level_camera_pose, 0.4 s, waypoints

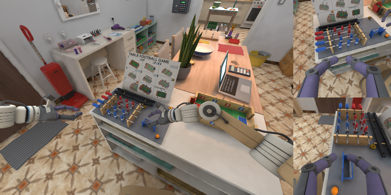R 11 523 362, -69 64 34, 44 0 90, 22, tips 0 -20 146, 0 19 147. L -332 443 346, 51 64 57, 75 0 -66, 15, tips 0 16 146, 0 -16 146. Base. Head 7 45. Camera 652, 0 71 71, 100 0 0
R503631340431564534544500590022t500500500i500500500 L417611336551564557575500434015t500500500i500500500 B500500500 E500500

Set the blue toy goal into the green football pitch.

R504643341432565534545500590022
